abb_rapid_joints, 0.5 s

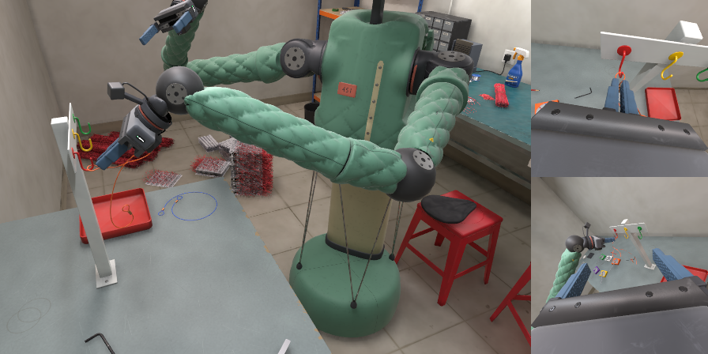R joints 13 74 32 139 69 -72 -124, 568 -453 533, 94 16 -29, 6 -94 -33, 110. L joints 81 2 -61 74 -121 64 15, 940 -311 374, 49 -61 -63, -78 -63 0, 5. Torso joints 630. Camera 1387 272 749, -76 -39 -53, -45 89 0
T_ROB_R: MoveAbsJ [13.2,74.2,31.9,139.2,69.3,-71.8,-124.1], vmax, fine, tool0;
T_ROB_R: g_MoveTo 110.0;
T_ROB_L: MoveAbsJ [81.4,1.7,-61.0,73.8,-120.7,64.5,15.2], vmax, fine, tool0;
T_ROB_L: g_MoveTo 5.3;
Set_torso [629.7];

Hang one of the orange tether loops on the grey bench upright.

T_ROB_L: MoveAbsJ [81.5,1.6,-61.0,73.5,-120.6,64.6,15.1], vmax, fine, tool0;
T_ROB_L: g_MoveTo 53.4;
